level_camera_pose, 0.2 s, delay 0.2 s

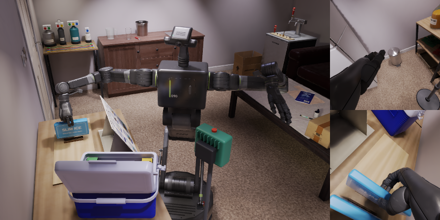R -588 914 1467, -6 98 20, 31 20 -93, 18, tips 15 31 123, 23 65 125, 6 64 124, -9 40 59, -21 40 53. L 482 654 1114, -27 95 -13, -44 -1 90, 29, tips 55 -104 74, 26 -143 97, 4 -153 102, -17 -145 98, -40 -123 85. Base. Camera 1817, 0 49 87, 100 0 0
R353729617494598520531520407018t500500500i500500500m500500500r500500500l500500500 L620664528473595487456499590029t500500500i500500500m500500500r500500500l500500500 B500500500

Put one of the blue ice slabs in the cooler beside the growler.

R355702613494598519530520407004t502523492i499488497m500488495r499502497l500501498 L621664528473595487456499590030m500499499l500500501
